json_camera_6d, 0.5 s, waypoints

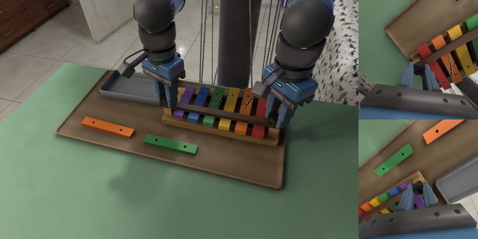R -30 -55 642, 8 68 73, -74 -45 50, 26. L 222 -5 567, 8 68 73, -45 -63 63, 26. Base. Camera 515, -8 -68 -73
{"right": {"position": [-0.030, -0.055, 0.642], "rotation": [-0.666, 0.580, -0.470, -0.742, -0.449, 0.498], "gripper": 0.026}, "left": {"position": [0.222, -0.005, 0.567], "rotation": [-0.889, 0.379, -0.256, -0.451, -0.630, 0.632], "gripper": 0.026}, "base": [0.000, 0.000, 0.000]}

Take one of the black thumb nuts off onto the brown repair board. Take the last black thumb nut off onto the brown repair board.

{"right": {"position": [-0.030, -0.055, 0.641], "rotation": [-0.471, 0.670, -0.573, -0.878, -0.298, 0.374], "gripper": 0.041}, "left": {"position": [0.222, -0.004, 0.567], "rotation": [-0.760, 0.516, -0.396, -0.646, -0.525, 0.554], "gripper": 0.041}, "base": [0.000, 0.000, 0.000]}
